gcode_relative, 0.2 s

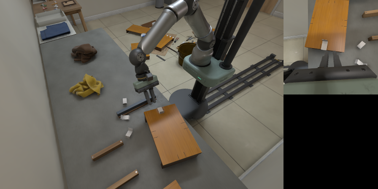R 628 220 936, -1 53 -85, 100 -2 -2, 15. Base. Camera 867 578 1496, -30 -57 -76, -86 50 -4

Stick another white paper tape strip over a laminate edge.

G91 G1 X9.9 Y-12.2 Z-2.1 A-4.6 B1.1 C6.6 S24.8
